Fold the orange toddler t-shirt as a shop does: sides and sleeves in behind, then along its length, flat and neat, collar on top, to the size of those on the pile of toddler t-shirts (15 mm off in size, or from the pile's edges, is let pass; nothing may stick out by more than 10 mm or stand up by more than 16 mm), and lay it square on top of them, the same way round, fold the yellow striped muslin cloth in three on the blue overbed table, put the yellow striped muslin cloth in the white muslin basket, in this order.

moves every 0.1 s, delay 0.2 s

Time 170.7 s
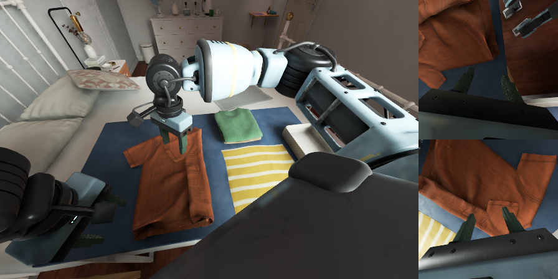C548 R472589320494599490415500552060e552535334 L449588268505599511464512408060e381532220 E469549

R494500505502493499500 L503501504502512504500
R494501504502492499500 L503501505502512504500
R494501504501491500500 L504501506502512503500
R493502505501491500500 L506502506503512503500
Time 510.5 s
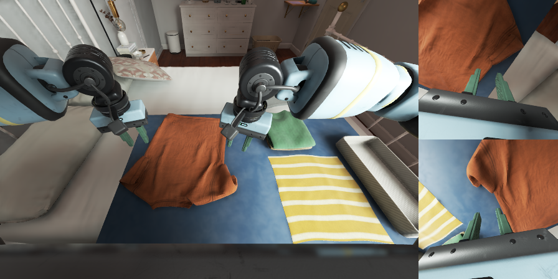C551 R521587309498600500405498531034e598535293 L447588314501600501402502479034e379534275 E500552

R501504479500488499500 L498505482500514500500
R500504480500488499500 L498506484500514500500
R500505480499489499500e500499500 L498506484500513501500
R500505481499490499500 L498506485500512501500e496498495
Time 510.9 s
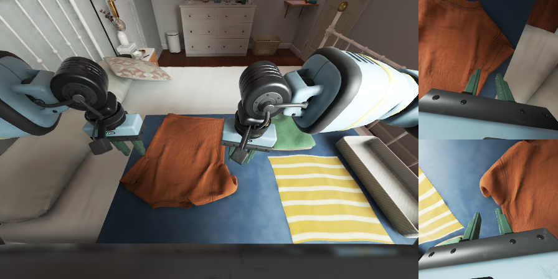C551 R522589300499600501401499513034e599536293 L446590306501600500400501501034e376536272 E500552

R500504484500491499500 L498505487500511501500e496497495
R500503490500494500500 L499503492500507500500e498499497
Le499503499
L500500500499500500500
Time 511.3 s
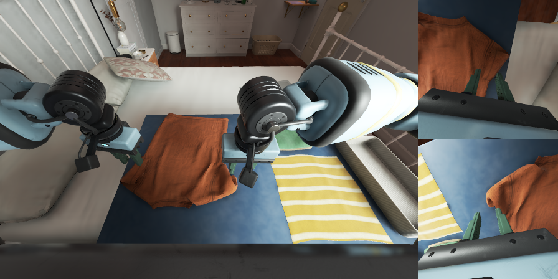C551 R522591293500600500400500500034e599536293 L446592300500600500401500517034e375536270 E500551

hold
hold
R498500499500503500500 L500501499500500500494
R497500497500507501500 L499502498
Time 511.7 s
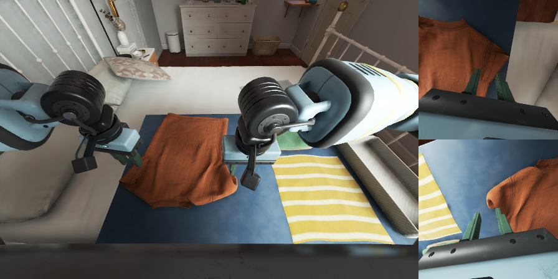C551 R522590293500600500400500500034e599536293 L446592300500600500401500517034e375536270 E500552

R496500496500509501500 L498503498500501500500
R495500496499510501500 L498503498
R494501496499512501500 L498503498500501500500
R495502496499513501500 L498504497
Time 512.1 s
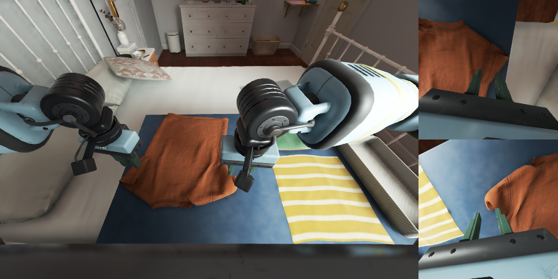C551 R520590291499600499401499512034e598536294 L445593299500600500402500518028e374536269 E500552

R495502496500513501500 L499505497500501501500
R494502496500514502500 L499505497
R494503495499515502500 L498505497500501500500
R494503495499516502500 L498505497500501500500
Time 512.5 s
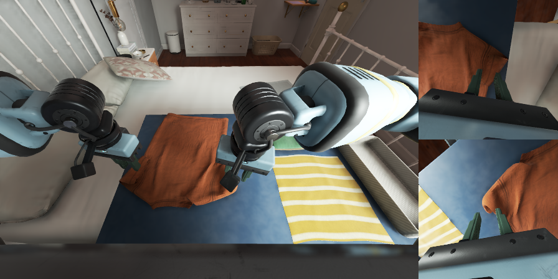C551 R518591290497600499405497532034e597537294 L445595298499600500402499519028e374537269 E500552

R494503495499517502500 L498506498500502500500
R495504496499517502500 L499506498
R495504497500517502500e497501501 L499506498500501500500
R495504497500517502500e498500501 L499506498500501500500
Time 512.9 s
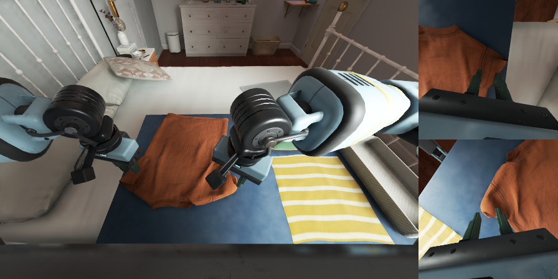C551 R516593288494600499416496555034e596538295 L444597297499600500402499521028e373538268 E500552

R496504496500517502500e499500500 L499506499500502500500
R496505496500517503500 L499506500
R496507497500517503500 L499507500
R497508497500516502500 L500508499
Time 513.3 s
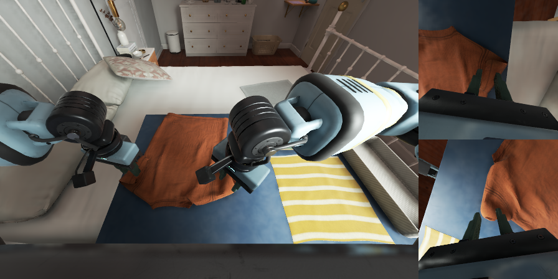C551 R513595286490600501433493574034e595539295 L444600297499600500403499523028e372540268 E500552

R497507498501515502500 L500506500
R497507498501514503500 L500506500
R498508499500512502500 L500506500
R500509500500509501500 L500506500
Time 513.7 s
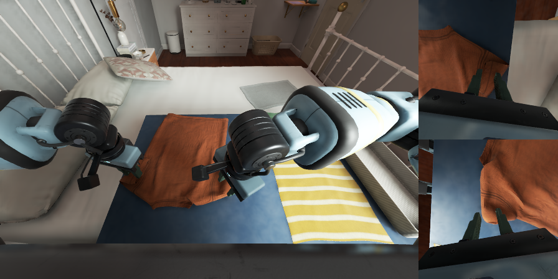C551 R512598285487599504453490588034e595542295 L443603296499600500403499523028e372541268 E500552

R500512500500505501500 L500505500
R500514500 L500505500
R500514500 L500504500
R500512500 L500504500
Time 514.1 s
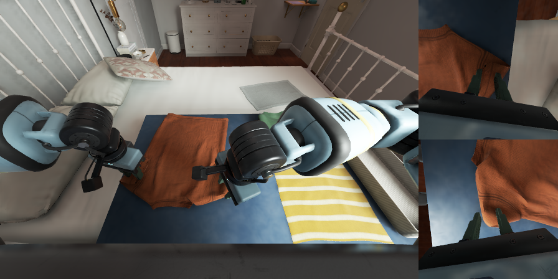C551 R512603285486599505461490591034e595545295 L443605296499600500403499523028e372542268 E500552

R500508500
hold
hold
hold
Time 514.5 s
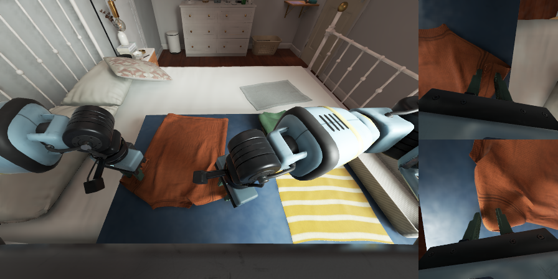C551 R512607285486599505461490591034e595548294 L443606296499600500403499523028e372543268 E500552

hold
R500501500 L500501500
hold
R500501500 L500502500
R500501500
R500502500 L500502500
R500502500
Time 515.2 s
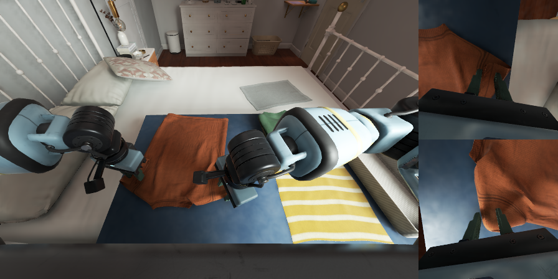C551 R512607285486599505461490591034e595548294 L443607296499600500403499523028e373543268 E500552

R500502500 L500502500
hold
hold
hold
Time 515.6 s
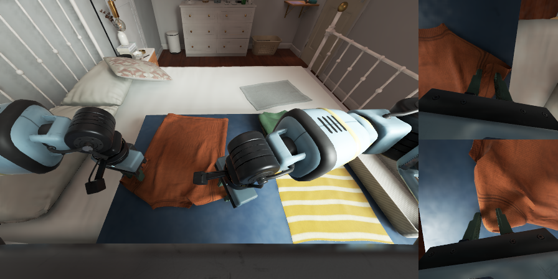C551 R512608285486599505461490591034e595548294 L444608296499600500403499523028e373543268 E500552

R499500501500500500497
R499501501
R499502501
R499502502500500500497
R499502502
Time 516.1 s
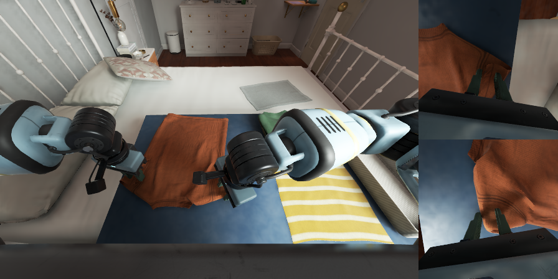C551 R512608285486599505461490591031e595549295 L443608296499600500403499523028e373543268 E500552

R499502502500500500497
R499502502
R499501502501500500497
R499501502
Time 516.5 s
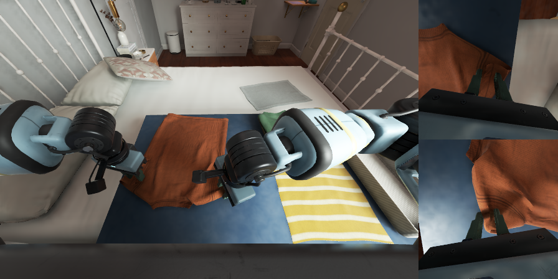C551 R511608286487599505461490591025e595549295 L443608296499600500403499523028e373543268 E500552

R500502502500500500497
R500502502
R499501502500500500497
R499501502
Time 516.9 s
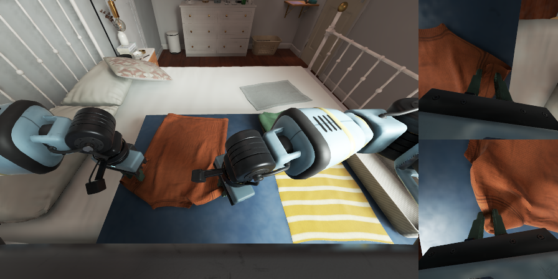C551 R511608287487599505461490591019e595549295 L443608296499600500403499523028e373543268 E500552

R499501502500500500497
R499502502
R499501502500500500497
hold
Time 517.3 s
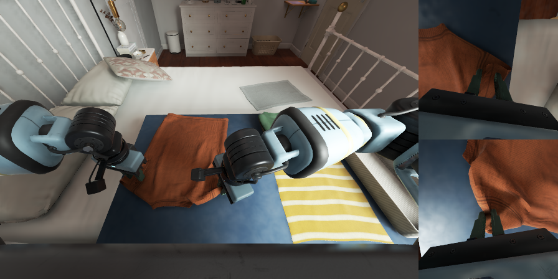C551 R511608287487599505460490591014e594549295 L443608296499600500403499523028e373543268 E500552

R500502501500500500497
hold
R500502500500500500497
hold
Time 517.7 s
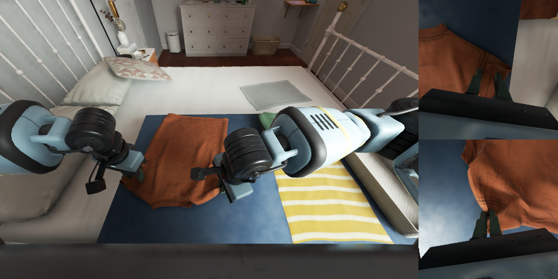C551 R510608288487599505460490591007e594549295 L443608296499600500403499523028e373543268 E500552

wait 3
R501502500500500500507 L499500501500501500497
L498500501
L498500501500500500497
hold
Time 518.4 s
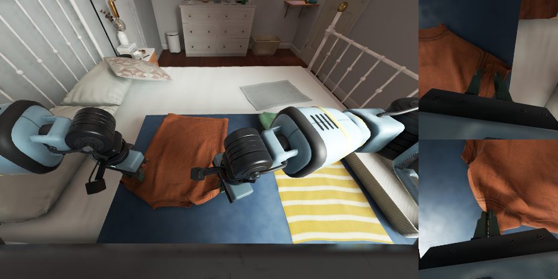C551 R511608288486599506460489591004e594549295 L443608296499600500403499524025e372543268 E500552

L499500500500500500497
L498500500
L498500501500500500497
hold
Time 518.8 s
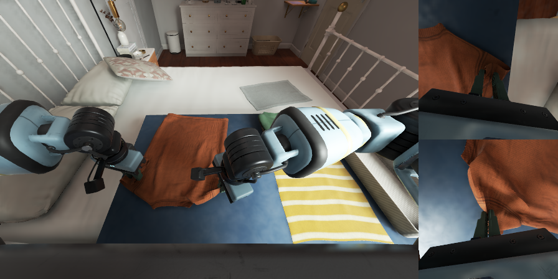C551 R511608288486599506460489591004e594549295 L443608296499600500403499524019e372543267 E500552

L499500501500500500497
L498500500
L498500500500500500497
L499500501
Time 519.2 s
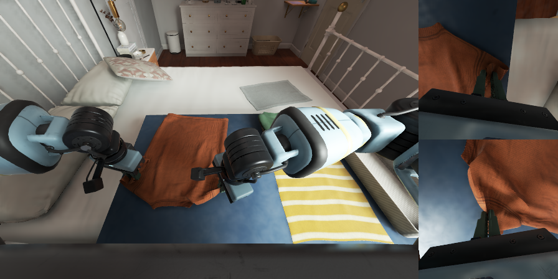C551 R511608288486599506460489591004e594549295 L442607297499600500403499524013e372543267 E500552

L499500501500500500497
hold
L499500500500500500497
hold
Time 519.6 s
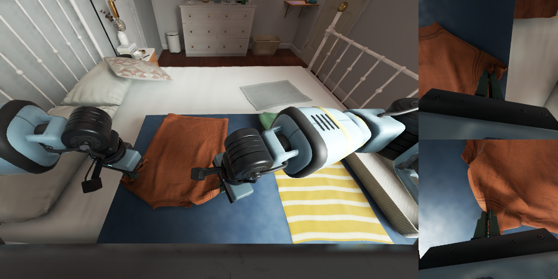C551 R511608288486599506460489591004e594549295 L441607297499600500403499524004e371543266 E500552

hold
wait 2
R501499500500501500504 L500497500500500499504
R501496499 L500494500500501498500
R502492499 L500492500500501497500
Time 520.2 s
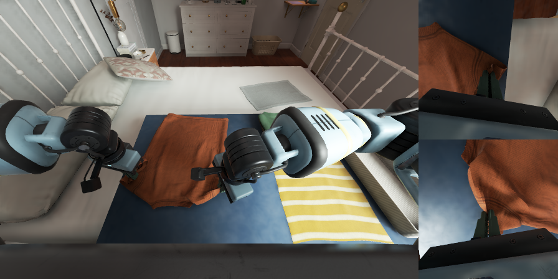C551 R511608288486599506461489591004e594549295 L441607297499600500403499524003e371543266 E500552

R503490500501500499500 L499492500500501496500
R503490500 L499491500500502495500
R504489499 L499491499500502495500
R506488500501500500500 L499492500501501494500
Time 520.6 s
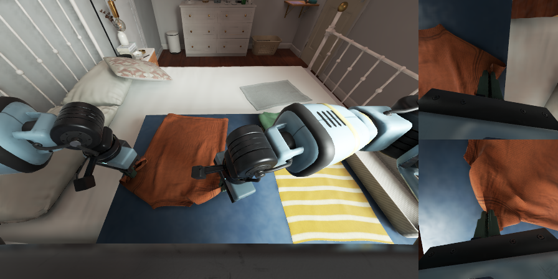C551 R512605288487599507461489591004e595546295 L441604297504600500403504526003e369542263 E500552

R507487500501501499500 L498492500500501493500
R510486500501501498500 L496492500500502493500
R512486500502501498500 L496493500500502492500
R513487500502501499500 L497495499500502492500
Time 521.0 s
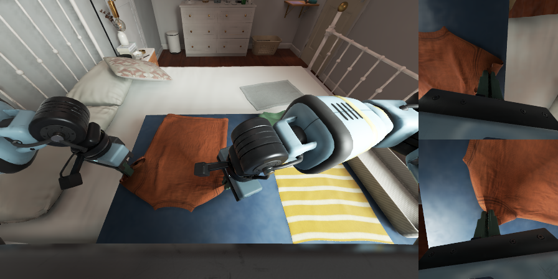C551 R514600288488599508462488592004e597543294 L440600297514599500405513528003e365542257 E500552

R513488501501502499500 L498496500500502492500
R513490501501502498500 L500498500501502492500
R513491501 L502500500501501493500
R513492500501502499500 L504500499501501493500
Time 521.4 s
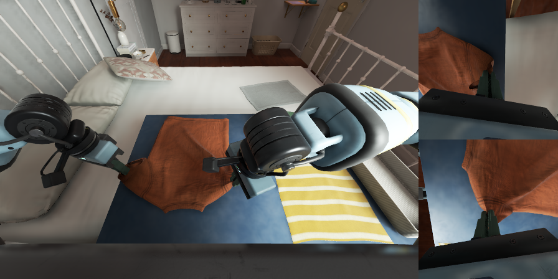C551 R520594288490599511464486592004e602539292 L439598297525597500408524531003e362542251 E500552

R512494500502502499500 L505500499500502493500
R511496500502502498500 L505500499500502494500
R510497501 L505501500500501495500
R509498500 L506502499500500496500
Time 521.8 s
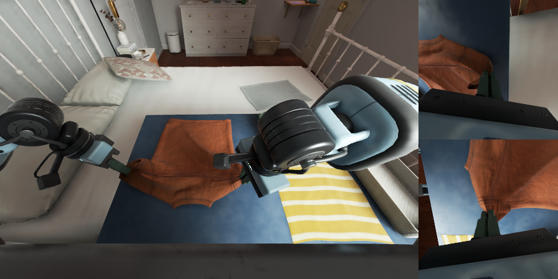C551 R525591288492599513466485593004e606537289 L441598296535594500412533533003e361543248 E500552

R508499500501500500500e506497495 L506502499500500496500
R507499501e507495495 L505502499500500497500
R505500501501500499500 L504503499500500497500
R505500500501500499500 L505504499
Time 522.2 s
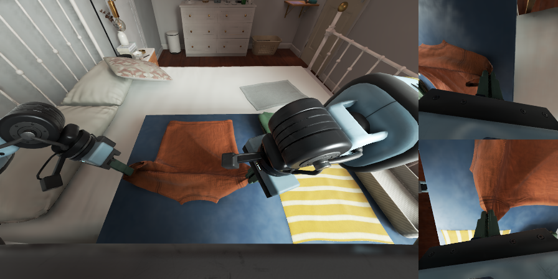C551 R529590288493599515466484593004e610535287 L443598296541591500414538534003e361544247 E500552

R504500500 L504504499500500498500
hold
hold
hold
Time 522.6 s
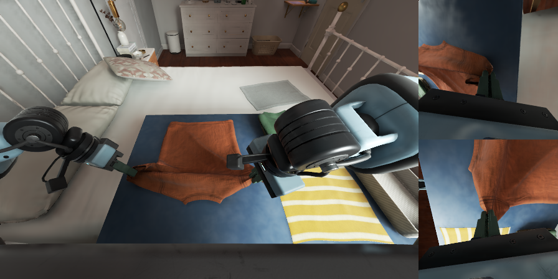C551 R531590288494599516466483593004e611535286 L445600296544590500415541534003e361545247 E500552

hold
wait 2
B495500500
B482500500
B469500500
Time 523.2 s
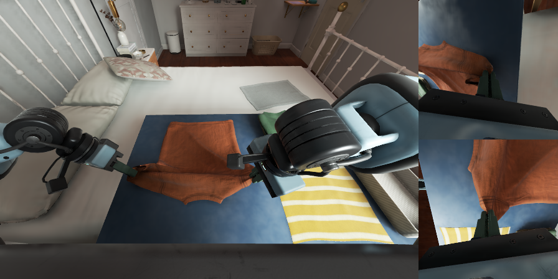C551 R531590288494599515466484593004e611535286 L445600295544590500415541534003e361545246 E500552

L501498496501500500500 B465500500
B472500500
L500501502
hold
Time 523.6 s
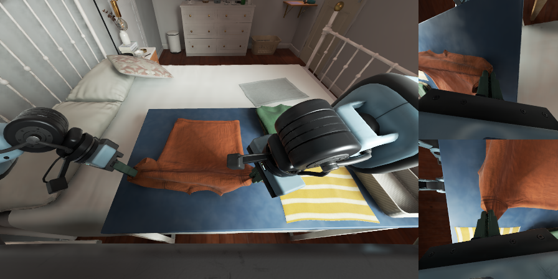C551 R531590289494599516466483592004e611536288 L445600296544590501415541534003e361545249 E500551

hold
hold
hold
hold
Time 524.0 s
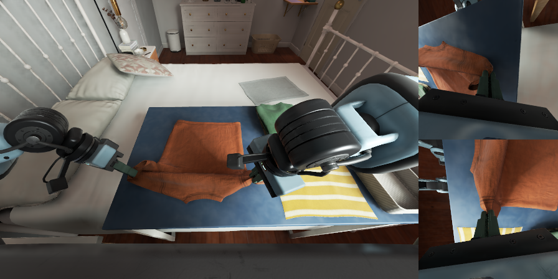C551 R531590288494599515466484593004e611535286 L445600296544590500415541534003e361545247 E500552

hold
hold
hold
hold
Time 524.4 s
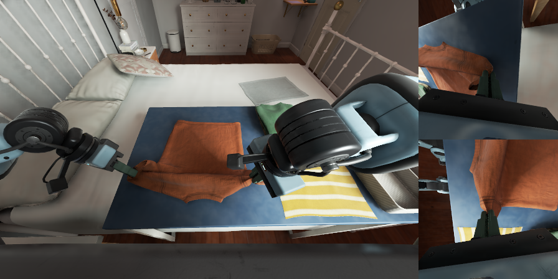C551 R531590288494599516466483593004e611535286 L445600296544590500415541534003e361545247 E500552

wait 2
R499501499 L499500499
R498502498 L497500498500500499500
R497504498 L496500498
R496504498 L496500498500500499500
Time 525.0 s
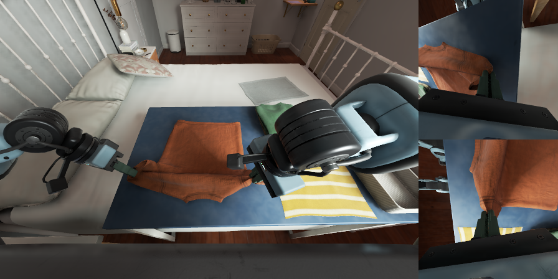C551 R530590288494599516466483593004e610536287 L445600295544590500415541534003e360545246 E500552

R496505497 L496501497500500499500
R496505497 L495501496500500499500
R496506496 L495501495500500499500
R496507496499500500500 L495501495500500498500
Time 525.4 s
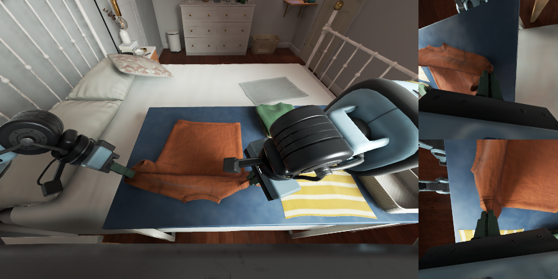C551 R529592287494599515466483593004e608537288 L443600294545589501416542534003e359545243 E500552

R495508496 L494502495
R494508496 L494502495500500498500
R494509495500500499500 L494503495500500498500
R495510494499500499500 L494504494500500498500
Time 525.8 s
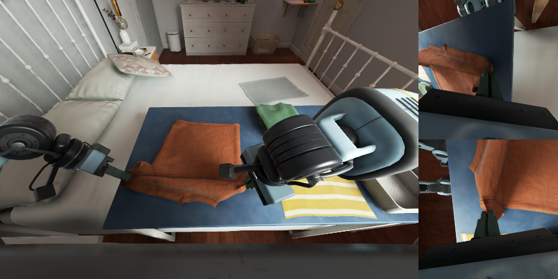C551 R527595285494599515466484593004e606539290 L440601292547588501417544534003e358544239 E500552

R495510495 L494505493499500498500
R495510495 L495505493499500497500
R496510495 L496505494500500497500
R496509496499500500500 L496505495
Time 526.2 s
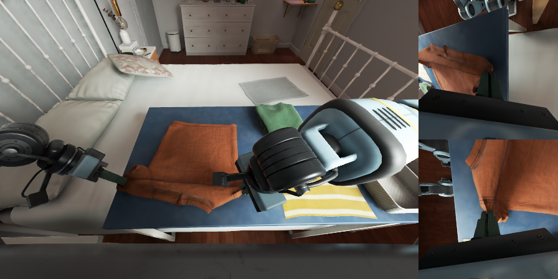C551 R525600283495599514466486593004e602542292 L438602289550587500418547533003e357544234 E500552

R497509497 L497504495500500498500
R497508497 L498504496500500497500
R498507497499500500500 L498504496
R498506497 L498504497500500498500
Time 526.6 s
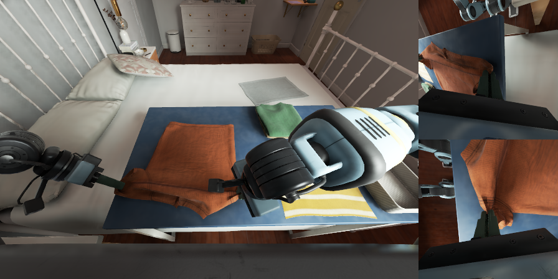C551 R523604281495599513466487593004e600545293 L436604287553585500420550533003e356544230 E500552

R498506498 L499503497
R499505498 L499502497500500499500
R500503499
R500501500 L500501500
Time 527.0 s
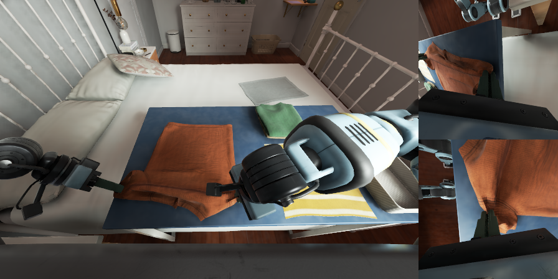C551 R522606280495599512466487593004e599547293 L436606286555583500421552534003e356544228 E500552

hold
hold
hold
hold
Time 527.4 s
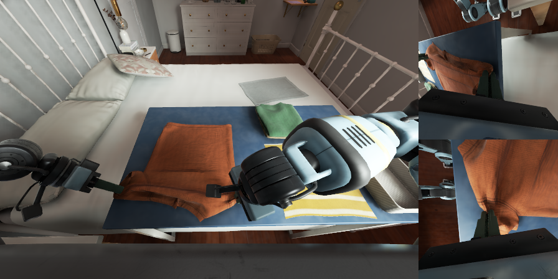C551 R522607280495599512466487593004e599547293 L436606286556583500422552534003e356544228 E500552

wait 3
R500499500500500499526
L500499501499499502500
R500498500500500500500 L500499501499498503500
R500498500 L500500500499498503500
R500496500 L500500499498498503500
